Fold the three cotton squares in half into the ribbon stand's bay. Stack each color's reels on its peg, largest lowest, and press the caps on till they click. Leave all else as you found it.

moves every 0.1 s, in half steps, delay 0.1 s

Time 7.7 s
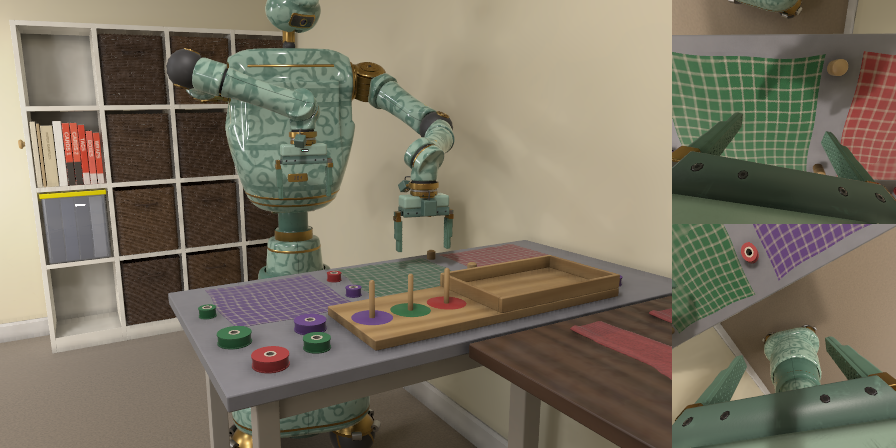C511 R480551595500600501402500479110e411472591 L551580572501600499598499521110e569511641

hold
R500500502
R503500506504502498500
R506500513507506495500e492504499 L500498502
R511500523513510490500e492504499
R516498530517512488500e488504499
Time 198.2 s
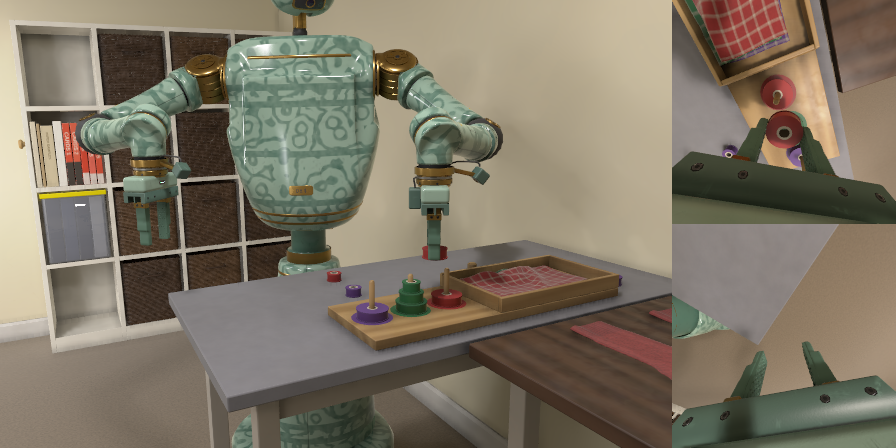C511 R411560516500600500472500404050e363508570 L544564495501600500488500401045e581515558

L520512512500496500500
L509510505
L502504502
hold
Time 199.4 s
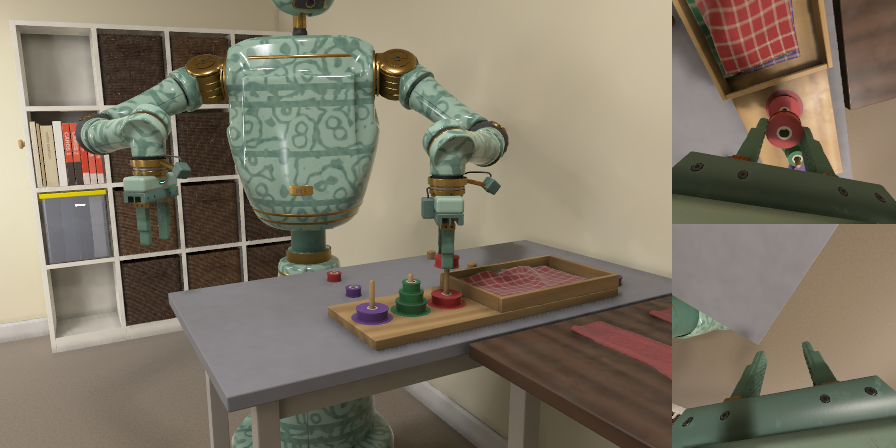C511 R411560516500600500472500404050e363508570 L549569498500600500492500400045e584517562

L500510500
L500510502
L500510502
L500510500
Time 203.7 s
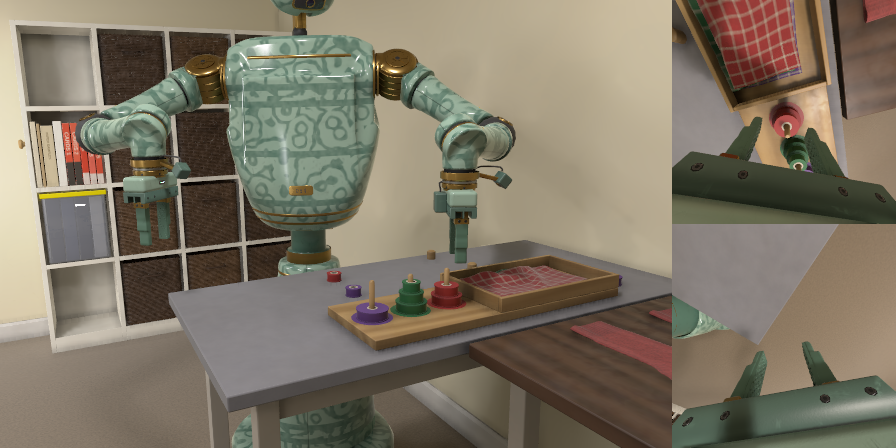C511 R411560516500600500472500404050e363508570 L557566501500600499495499400060e590514566

L580498533500486500500
L583502535500486500500
L585500534500486498500
L585500536500484498500
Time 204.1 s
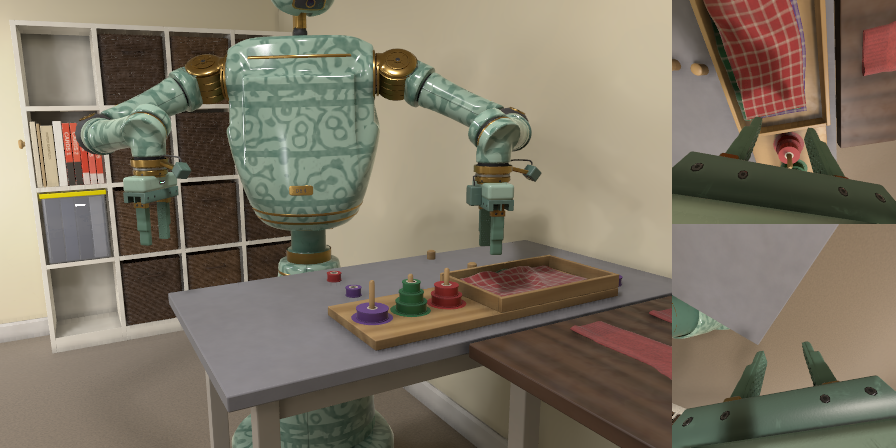C511 R411560516500600500472500404050e363508570 L574565508500600500505500400060e600509576

L585502534500484500500
L587502534502486500500
L585500534502486500500
L583500535500484500500
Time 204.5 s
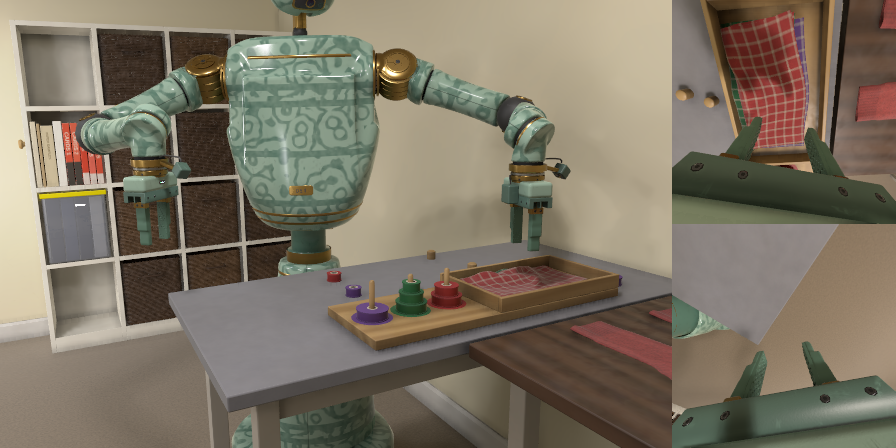C511 R411560516500600500472500404050e363508570 L593566516500600500517500401060e608503587

L583502535500484500500
L585500534500486498503
L585500536500486498500
L583502535500484500500
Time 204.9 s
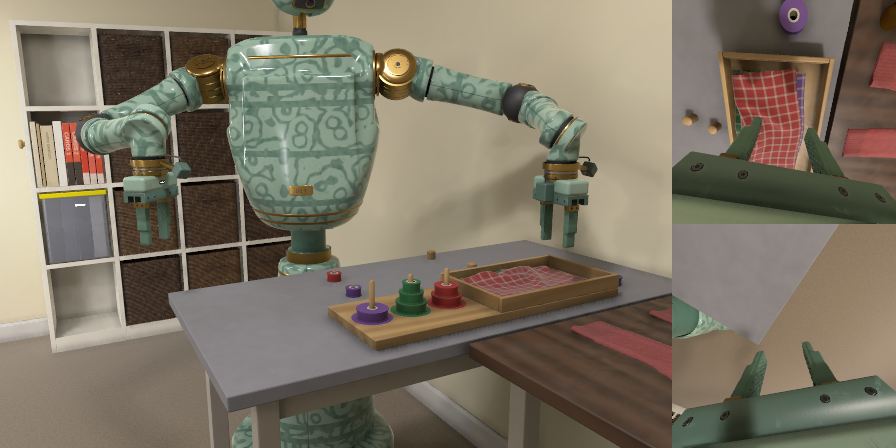C511 R411560516500600500472500404050e363508570 L612566524500600500528500404061e613495594

L581502535500484500500
L581504535500486500500
L576510531500488500500
L564520527500492500500
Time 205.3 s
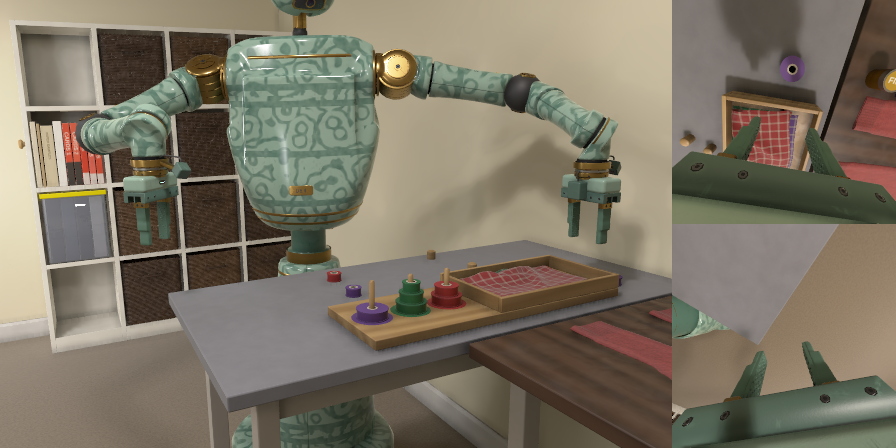C511 R411560516500600500472500404050e363508570 L631567531500600500540500408063e615489598

L551532522502496498500
L538538518502498498500
L526530513
L517520508
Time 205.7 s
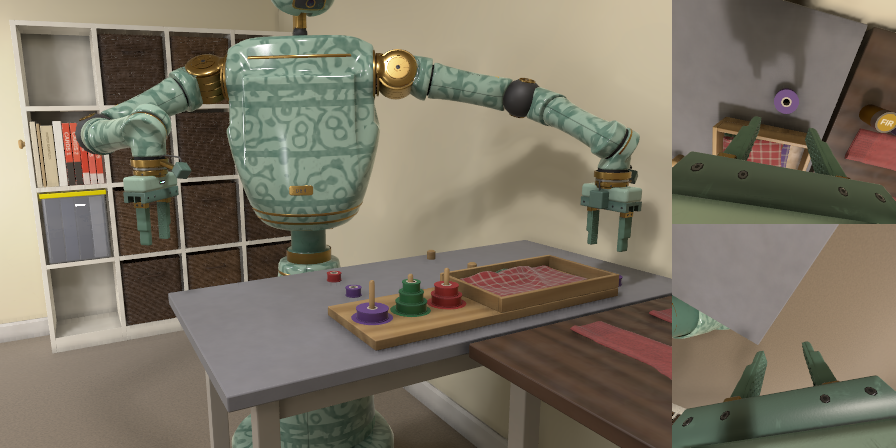C511 R411560516500600500472500404050e363508570 L644574536500600501543501410063e613495597

L507510505
hold
L500498500
hold
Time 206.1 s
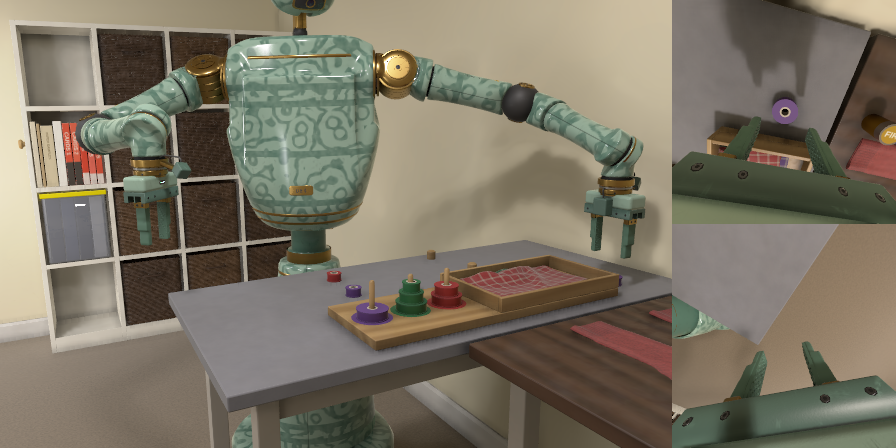C511 R411560516500600500472500404050e363508570 L645576537501600501543500410063e613496597

L500502500
L502508502
L502516502
L504528502498498502500
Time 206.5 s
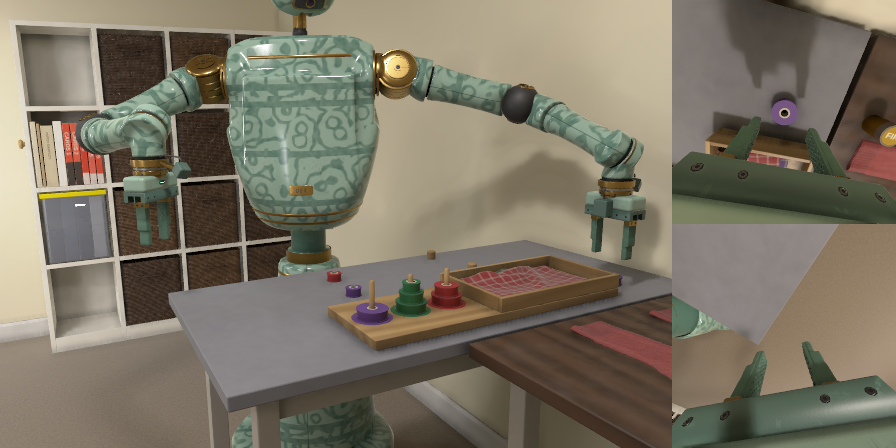C511 R411560516500600500472500404050e363508570 L646578537501600501543500410063e613496596

L506538503
L504538504
L502534502
L502530502
